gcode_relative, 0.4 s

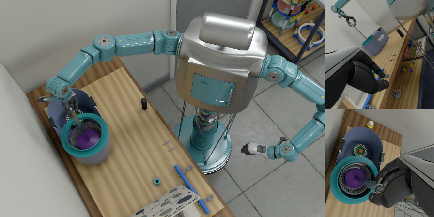R 457 -564 454, 41 23 -88, -83 -29 -47, 30, tips 15 24 124, 22 69 125, 4 69 124. L 300 241 208, 1 -34 -94, -7 94 -34, 2, tips 15 -34 124, 16 -59 125, 6 -44 74. Base. Camera 956 50 1775, -43 -16 -89, -31 95 -2

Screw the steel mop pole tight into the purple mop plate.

T1 G91 G1 X-0.4 Y-0.6 Z0.0 A0.0 B0.0 C7.2 S37.2
T1 M100 (thumb) -0.1 0.2 1.0
T1 M100 (middle) 0.0 0.9 1.0
T2 G91 G1 X0.0 Y0.0 Z0.0 A0.0 B0.0 C0.0 S2.3
